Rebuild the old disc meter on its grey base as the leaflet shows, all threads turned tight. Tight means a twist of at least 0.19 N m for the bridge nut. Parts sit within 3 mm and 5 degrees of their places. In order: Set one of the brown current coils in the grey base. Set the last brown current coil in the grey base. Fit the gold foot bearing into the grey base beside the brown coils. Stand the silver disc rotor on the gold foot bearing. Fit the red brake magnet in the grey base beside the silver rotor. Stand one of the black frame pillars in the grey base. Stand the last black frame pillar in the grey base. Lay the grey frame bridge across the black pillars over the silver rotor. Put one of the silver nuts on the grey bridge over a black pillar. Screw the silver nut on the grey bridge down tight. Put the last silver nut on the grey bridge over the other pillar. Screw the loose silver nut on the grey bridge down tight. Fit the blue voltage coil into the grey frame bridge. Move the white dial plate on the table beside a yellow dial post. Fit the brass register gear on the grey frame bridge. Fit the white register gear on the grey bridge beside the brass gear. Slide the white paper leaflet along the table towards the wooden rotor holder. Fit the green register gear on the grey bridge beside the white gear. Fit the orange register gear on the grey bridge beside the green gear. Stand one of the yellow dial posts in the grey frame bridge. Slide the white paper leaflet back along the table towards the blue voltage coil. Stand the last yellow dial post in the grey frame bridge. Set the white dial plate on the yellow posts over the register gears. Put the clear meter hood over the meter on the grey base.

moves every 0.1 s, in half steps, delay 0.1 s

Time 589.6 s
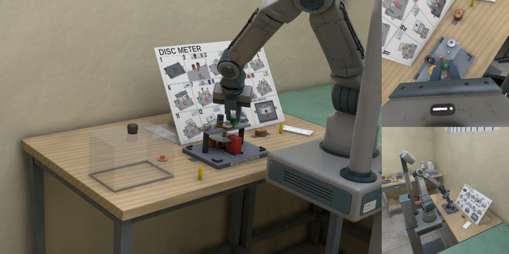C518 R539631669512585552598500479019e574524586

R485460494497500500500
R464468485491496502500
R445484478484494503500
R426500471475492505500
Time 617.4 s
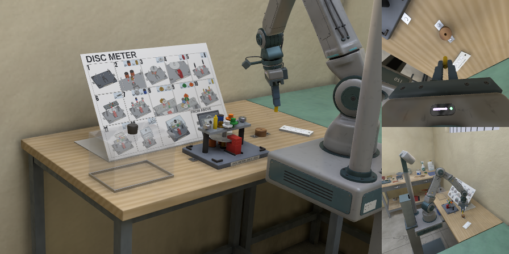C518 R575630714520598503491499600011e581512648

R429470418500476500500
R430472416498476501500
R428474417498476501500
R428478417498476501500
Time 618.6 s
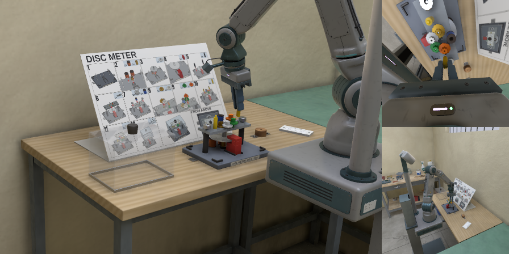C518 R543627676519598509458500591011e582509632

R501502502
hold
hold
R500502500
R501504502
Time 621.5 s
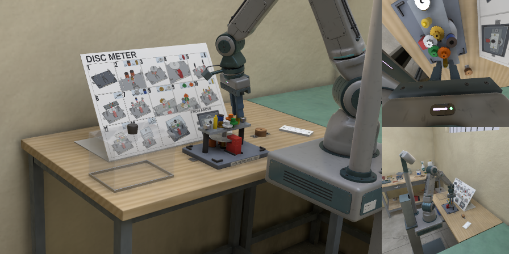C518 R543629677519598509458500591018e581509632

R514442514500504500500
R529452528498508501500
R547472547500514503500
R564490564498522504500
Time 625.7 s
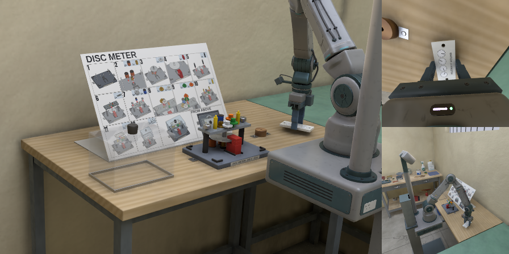C518 R601652733500600501550499587049e585524679

R467406470500544500500
R453414456500554500500
R443426444498560501500
R433442436498564501500
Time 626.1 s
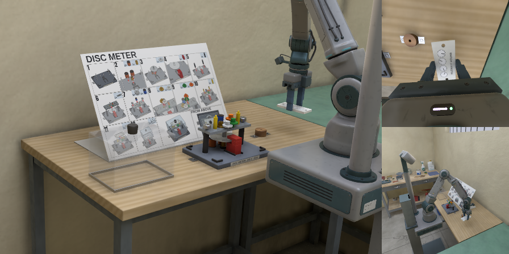C518 R593634726500600501575499566049e582515660

R428452432497564500500
R424462428499564498500e488484411
R423468426500562500500e489488412
R420472426501562502500e494492414
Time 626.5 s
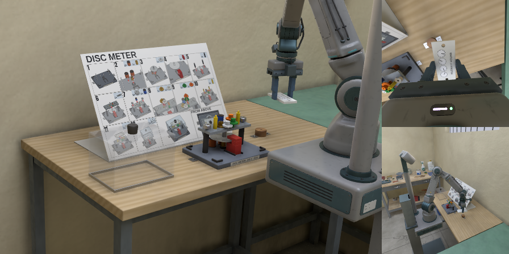C518 R579625712501600500596499526049e580511641

R420472426498564501500e495496419
R420474423498564501500e489502418
R419476424500564500500
R420478423500562500500
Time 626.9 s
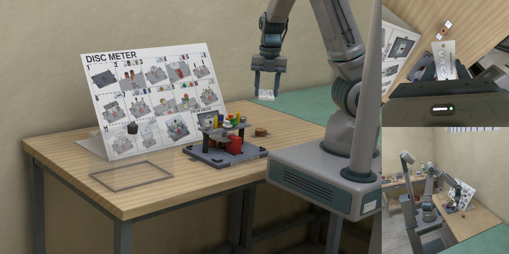C518 R562619696500600500598500482049e577511624

R419478424498562501500
R420482423500562503500
R422490425500560503500
R430504431500550500500e466542424
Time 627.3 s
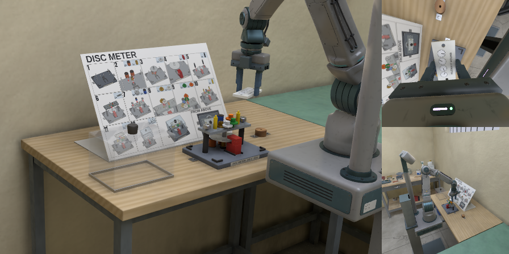C518 R546615681500600500581500441049e572516606

R440518443500536500500e465542443
R457534461498522501500e470534467
R475544476498512501500
R491542492
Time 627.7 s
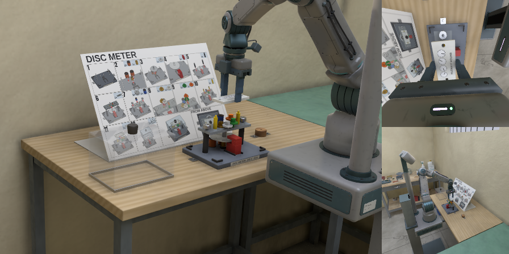C518 R535620670500600500565500424049e566524598

R497532497
hold
R501504502
hold
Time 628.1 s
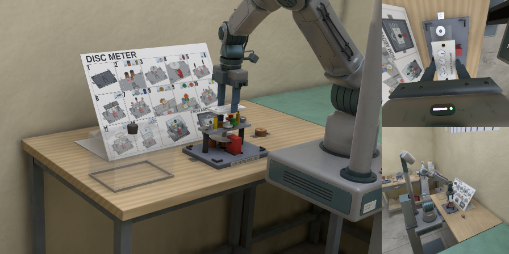C518 R534625669500600500564500423049e564525598

R500500500
hold
R502502499
R502506499503502500500
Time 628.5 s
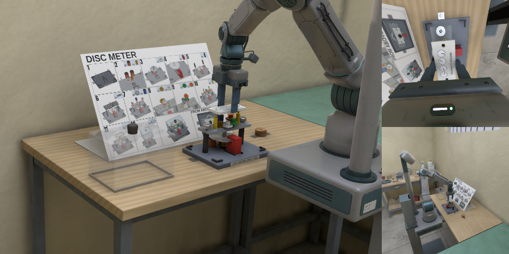C518 R534625669500600500564500424049e564525598

R502508499
R500510500
R500510500
R500510500
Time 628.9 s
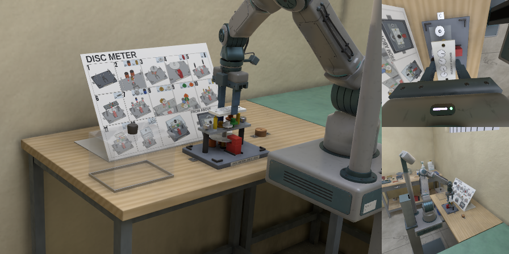C518 R534627669500600501564501423049e563526598

R500510500
R500510500
hold
hold
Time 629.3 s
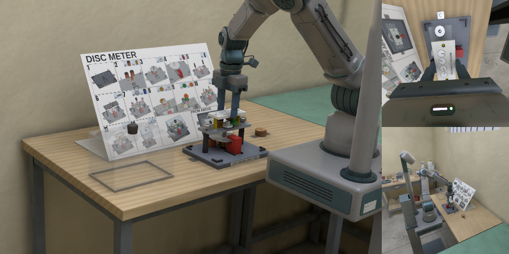C518 R534629669500600501564501423049e562526598

hold
R501502502
R501502502500500500510
R500502500500500500507
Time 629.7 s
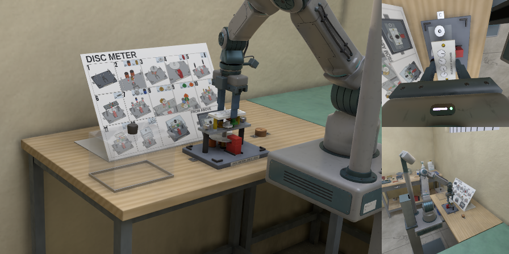C518 R534629669500600501564501423050e562526598

hold
hold
R500492500
R501476502
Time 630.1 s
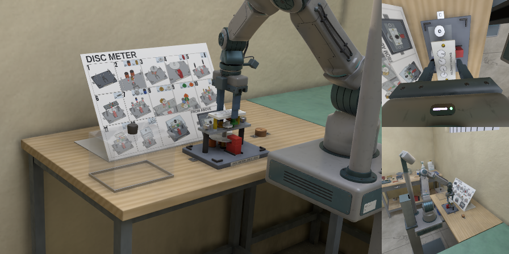C518 R534629669500600501564501423056e562526598

R496456495500496500500
R487438487499490498500
R468434474499480498500
R447440458500468500500e529488478
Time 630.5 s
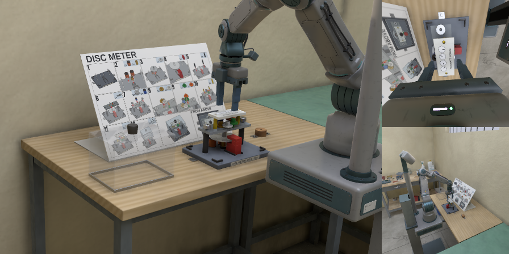C518 R532619667500600500567500426056e568523596

R430454441500456500500e522494479
R418468430500448500500e513500484
R413480427500442500500e502504490
R410486427498442501500e494508492
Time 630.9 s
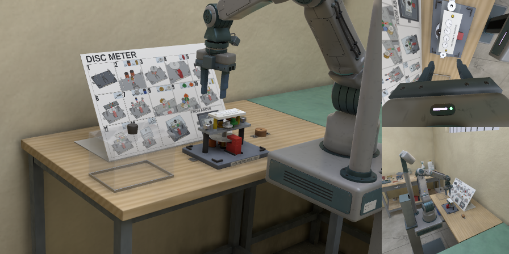C518 R518611655500600501587500451056e571522592

R410490427498442501492e485512494
R412492425500442500500e479516497
R412494425500442500500e473520496
R412496425498444501500e467526498
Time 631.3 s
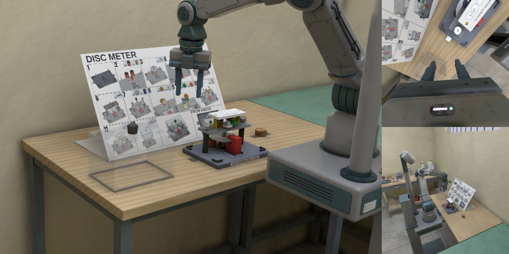C518 R499609640500600501600500491048e567526591

R410498427498444501500e463530500
R410502427500442500500e457534502
R413510427500444500500e454540502
R417520431498450501500e452546501
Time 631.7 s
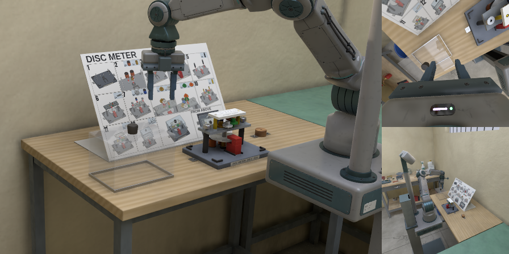C518 R481608624500600501595499532048e558533591

R433534444498462501500
R452546462498476501500
R475548479500488500500
R491540492
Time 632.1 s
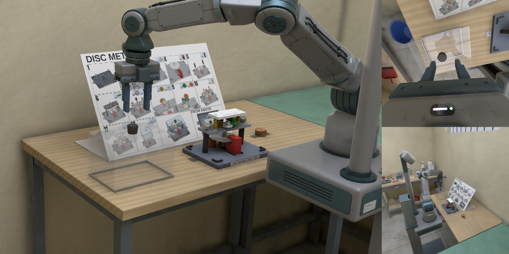C518 R468616614500600500584500554048e551542591

R499526498
hold
hold
hold
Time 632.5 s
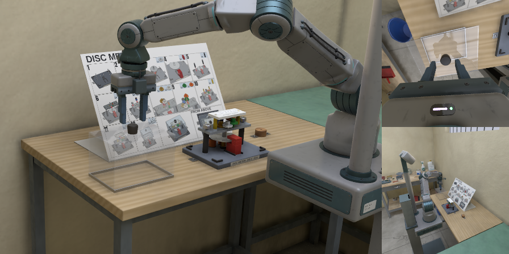C518 R468621613500600500584500554048e550543590

hold
hold
hold
R500500503
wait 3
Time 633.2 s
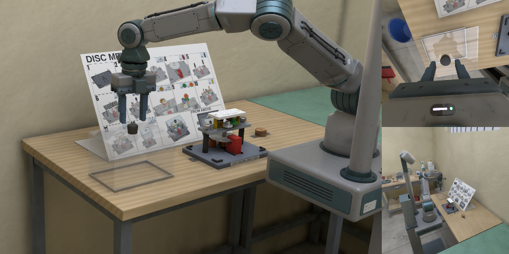C518 R468621613500600500584500554048e550543590

R502508499
R500516500498500501500
R500528500
R501532502
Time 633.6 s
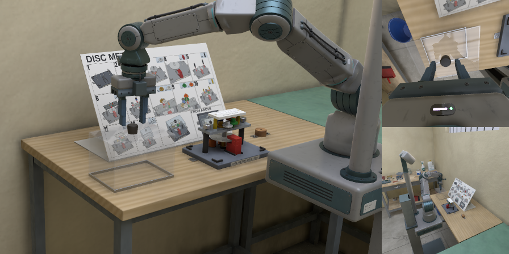C518 R468624613500600500584500554048e549543590

R503528500
R500518500
R500508500
hold
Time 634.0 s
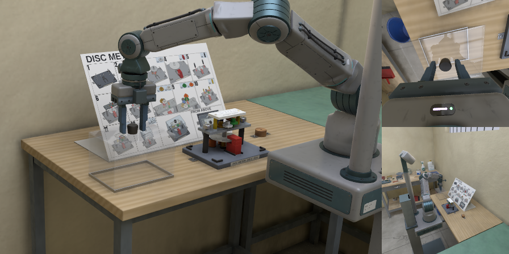C518 R468628613500600500584500554048e549545590

hold
hold
R501500502500500500474
hold
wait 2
